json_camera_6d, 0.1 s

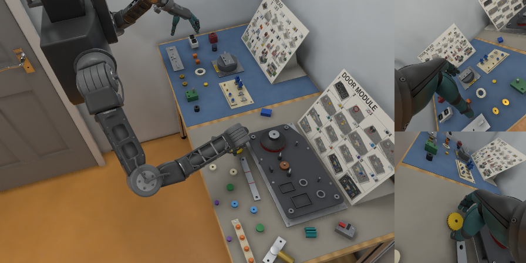R 164 59 1324, 8 64 77, 24 -76 60, 64, tips 15 7 124, 24 86 125, 6 86 125, -10 40 66. L -58 -466 1487, 8 64 77, -99 11 1, 96, tips 15 12 123, 21 -106 124, 4 -106 125, -13 -107 122. Base. Camera 1097, -8 -63 -77
{"right": {"position": [0.164, 0.059, 1.324], "rotation": [-0.968, -0.135, 0.212, 0.239, -0.760, 0.604], "gripper": 0.064, "thumb": [0.015, 0.007, 0.124], "index": [0.024, 0.086, 0.125], "middle": [0.006, 0.086, 0.125], "ring": [-0.010, 0.040, 0.066]}, "left": {"position": [-0.058, -0.466, 1.487], "rotation": [0.079, 0.762, -0.643, -0.993, 0.113, 0.013], "gripper": 0.096, "thumb": [0.015, 0.012, 0.123], "index": [0.021, -0.106, 0.124], "middle": [0.004, -0.106, 0.125], "ring": [-0.013, -0.107, 0.122]}, "base": [0.000, 0.000, 0.000]}

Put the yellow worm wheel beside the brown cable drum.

{"right": {"position": [0.164, 0.063, 1.329], "rotation": [-0.968, -0.136, 0.213, 0.239, -0.760, 0.604], "gripper": 0.062, "thumb": [0.015, 0.011, 0.124], "index": [0.024, 0.083, 0.125], "middle": [0.006, 0.084, 0.125], "ring": [-0.010, 0.040, 0.066]}, "left": {"position": [-0.058, -0.466, 1.487], "rotation": [0.079, 0.762, -0.643, -0.993, 0.113, 0.013], "gripper": 0.096, "thumb": [0.015, 0.012, 0.123], "index": [0.021, -0.106, 0.124], "middle": [0.004, -0.106, 0.125], "ring": [-0.013, -0.107, 0.122]}, "base": [0.000, 0.000, 0.000]}
